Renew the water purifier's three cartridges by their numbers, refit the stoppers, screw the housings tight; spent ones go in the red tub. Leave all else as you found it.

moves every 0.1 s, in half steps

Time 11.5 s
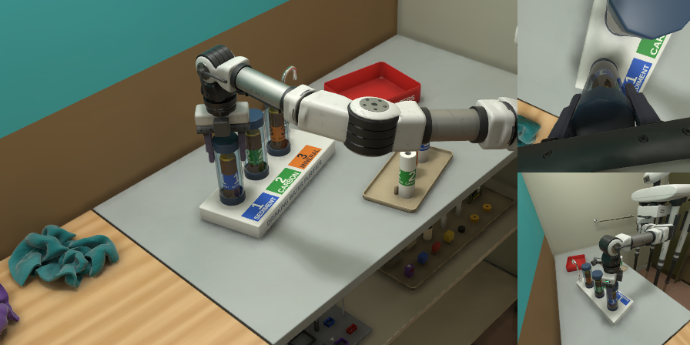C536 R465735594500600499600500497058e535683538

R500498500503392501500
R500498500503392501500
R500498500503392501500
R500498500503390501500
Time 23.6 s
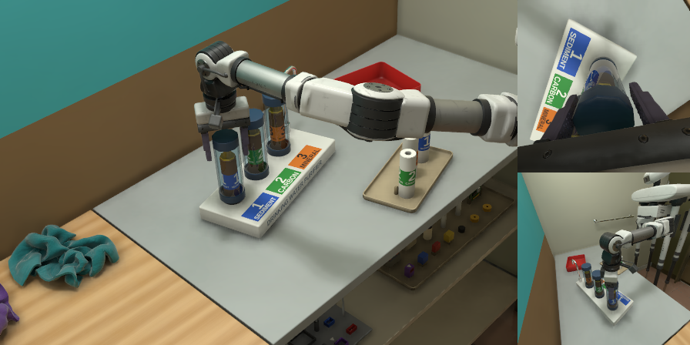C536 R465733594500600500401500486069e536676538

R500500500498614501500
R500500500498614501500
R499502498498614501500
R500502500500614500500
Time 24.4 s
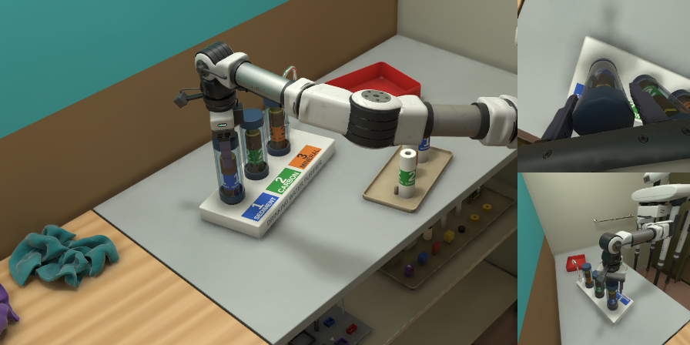C536 R465733594500600500495500600069e535679538

R500502500499614503500
R500500500500614500500
R499500498500614500500
R499502498498614501500
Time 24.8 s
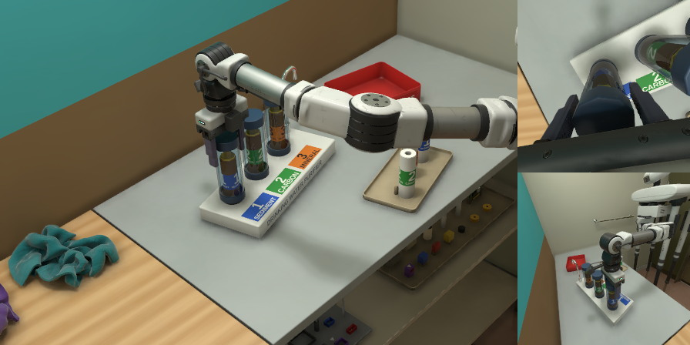C536 R465734594500600500571500571069e535681538

R500502500498614501500
R501500502500614500500
R500500500500614500500
R499500498498612501500
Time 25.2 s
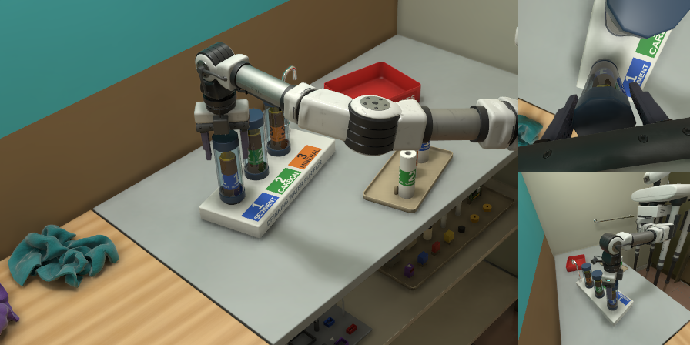C536 R465734594500600500599500485069e535682537

R500500500498584501500
R501500502500542500500
hold
hold
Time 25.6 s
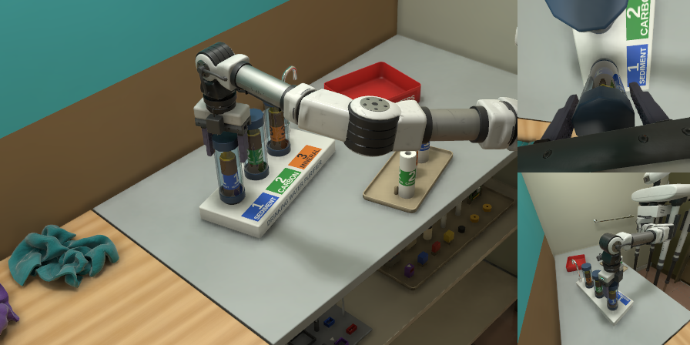C536 R465734594500600500591500458069e535683538

R500500500500498500460
R500500500500498500460
R500500500500500500460
hold
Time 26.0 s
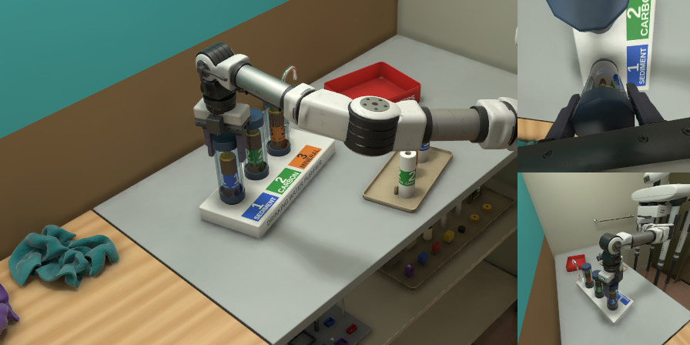C536 R465734594500600500591500458059e535683538

R500500500500500500460
R500500500500500500490
R500500500500498500490
R500500500500470500490
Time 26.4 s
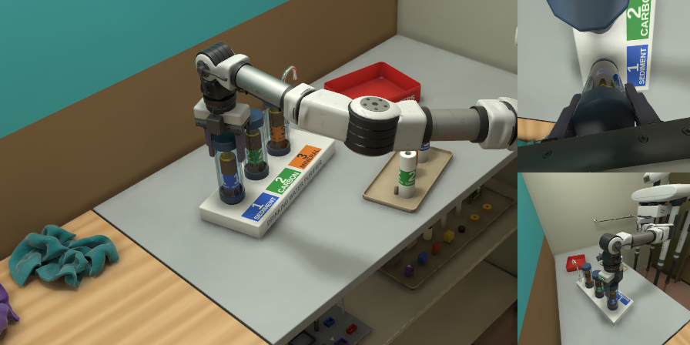C536 R465734594500600500592500461058e535683538

R500498500500428500500
R500498500502398499500
R500498500502390499500
R500498500502388499500
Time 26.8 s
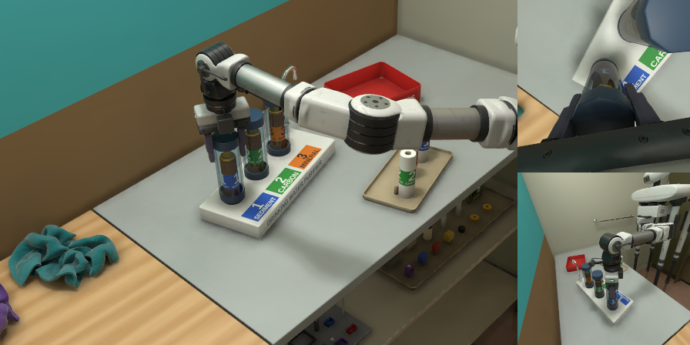C536 R465734594500600500595500531058e535682538

R500496500502388499500
R500496500502388499500
R500498500502388499500
R501498502500388500500
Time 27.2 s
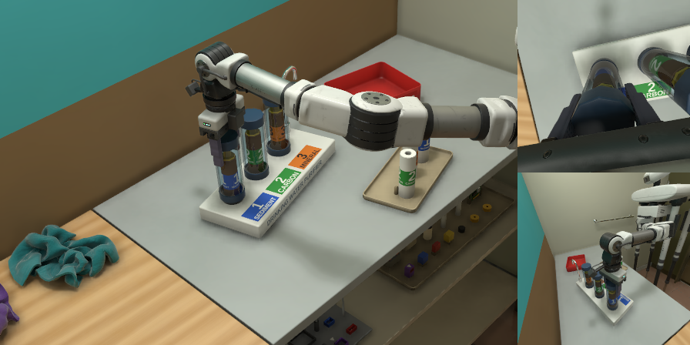C536 R465733594500600500542500591058e535680538

R501496502500386500500
R501496502502386499500
R500498500503388501500
R500498500502388499500
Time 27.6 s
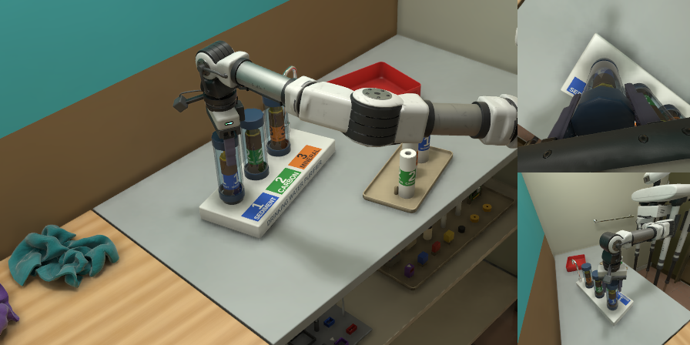C536 R465733594500600500472500596058e536678538

R499498503502388499500
R498498501502388499500
R500498500502388499500
R500498500502388499500
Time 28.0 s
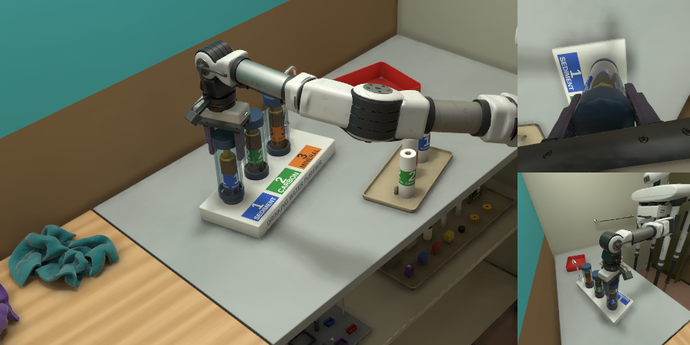C536 R465733594500600500406500535058e536676538

R500498500500388500500
R501498502500388500500
R501496502500388500500e501496502
R500498500502416499500
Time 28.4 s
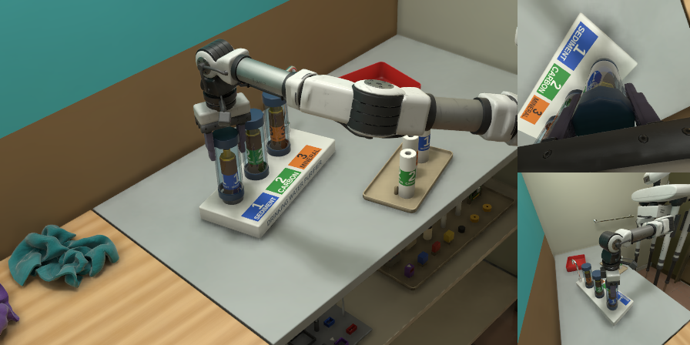C536 R465732594500600500406500466058e537674539

R500498500502460499500
R499498498500490500500
R500498500
hold
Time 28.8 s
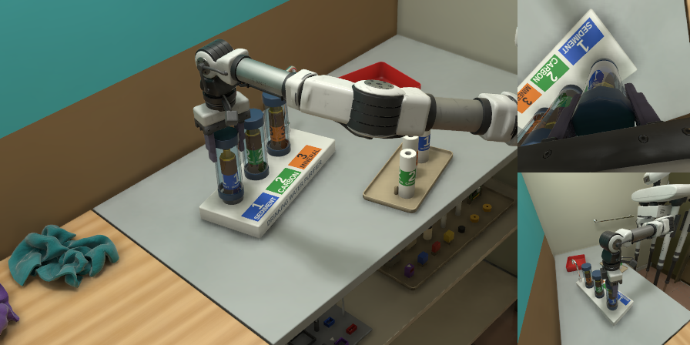C536 R465732594500600500414500449058e537674539

R500490500
R500476500500502500500
R500448500500504500500
R502420499500508500500
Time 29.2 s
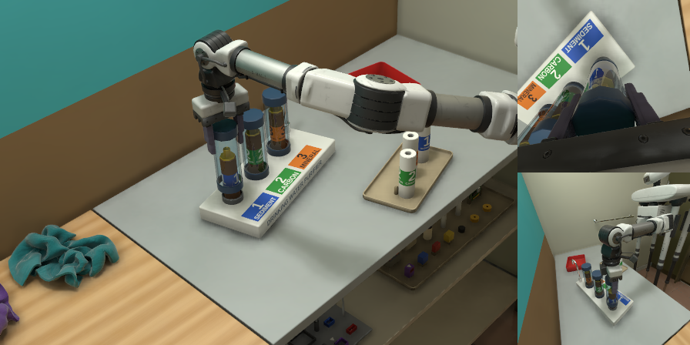C536 R465725594500600500413500451058e537672540

R502400499500510500500
R502394499500510500500
R504396500500510500500
R510400497500512500500
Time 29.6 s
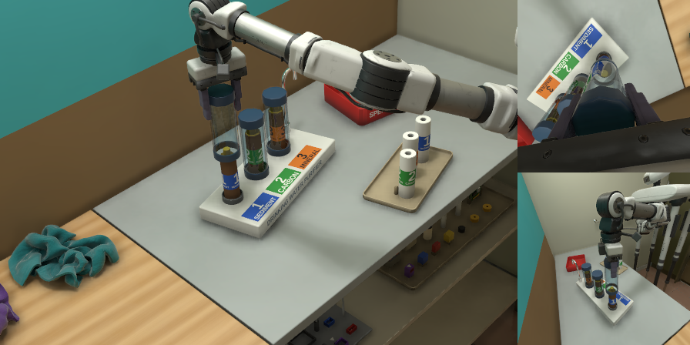C536 R465703594500600500409500458058e539664545

R524426490500512500500
R541462484500512500500
R557504475500512500500
R570538471500512500500
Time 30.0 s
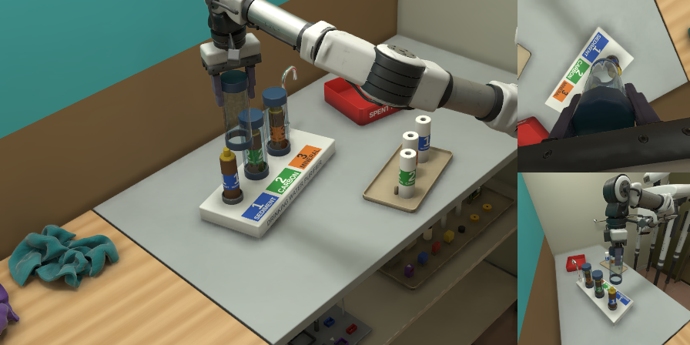C536 R475698590499600500406499466058e543657537

R577560470499512498500
R578568472499510498500
R576572472499510498500e522528417
R575574471500510500500e519544418
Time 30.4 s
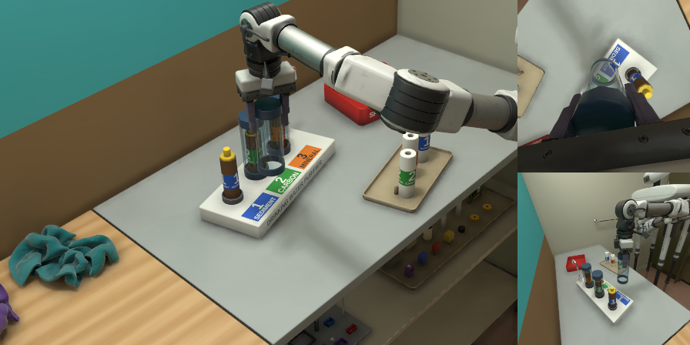C536 R491712584500600499403499474058e549659517

R567578473502510499500e520542429
R558586477502510499500e518538443
R543594483499512498500
R529600487499512498500
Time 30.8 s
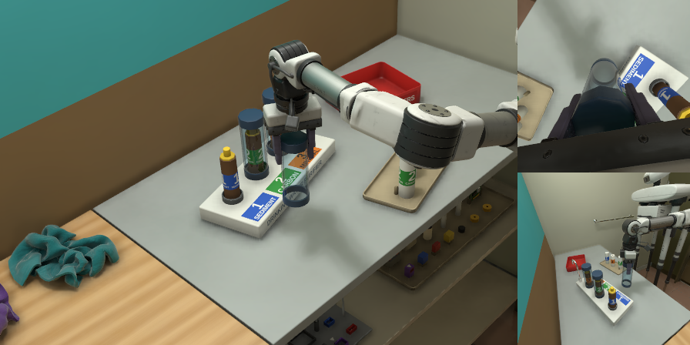C536 R502731579500600500402500482058e553668505

R517592494500510500500
R508574498500506500500
R502548499500504500500e497510499
R500530500e498504501
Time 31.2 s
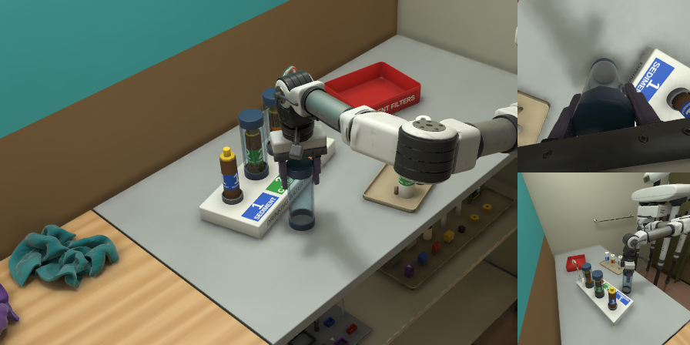C536 R504745578500600500401500486058e552674503

R500514500500502500500
R500504500
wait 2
R500502500500500500516
hold
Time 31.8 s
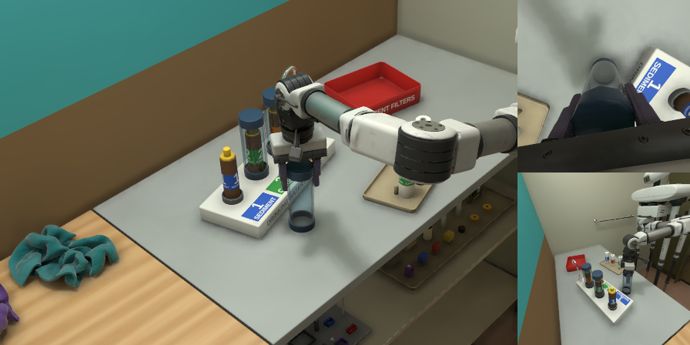C536 R504746578500600500401500487058e552674503

hold
hold
hold
hold
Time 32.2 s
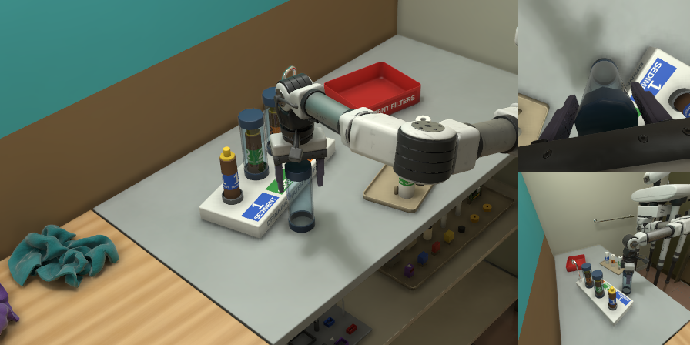C536 R504746578500600500401500487074e552674503

hold
hold
hold
R500482500
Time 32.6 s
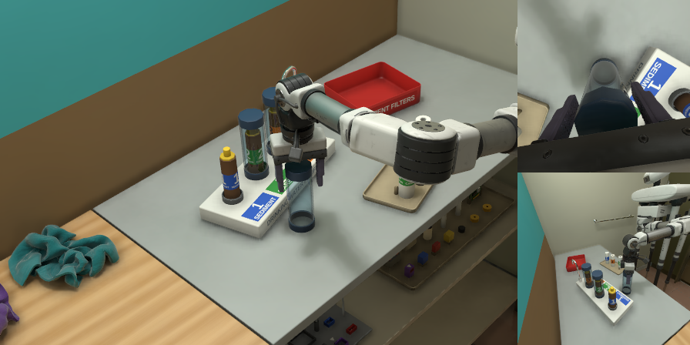C536 R504746578500600500401500487074e552674503

R500462500
R502432499
R498410501
R483404506
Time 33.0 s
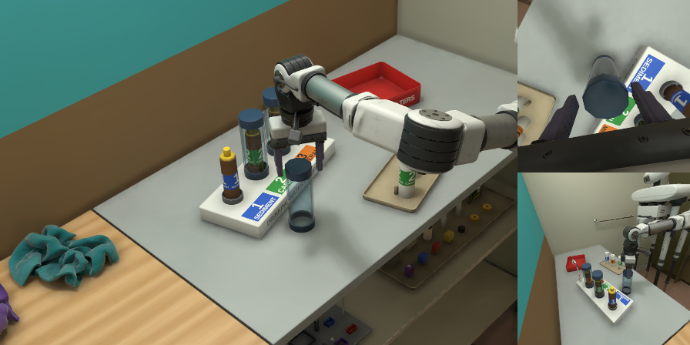C536 R504736578500600500401500487074e554668503

R464414514
R439440525
R414466535
R401484539
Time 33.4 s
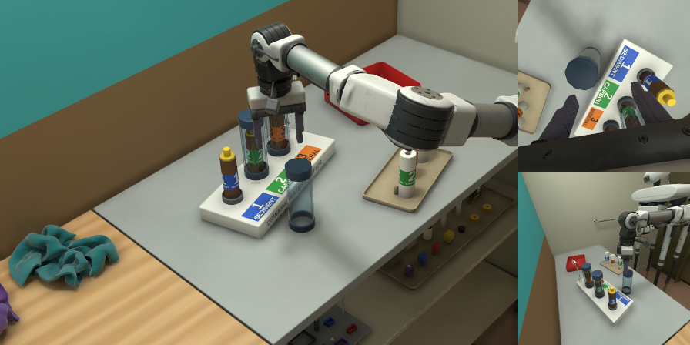C536 R491719583500600500401500487074e549664514

R398492541
R399502540
R406514537
R430542527
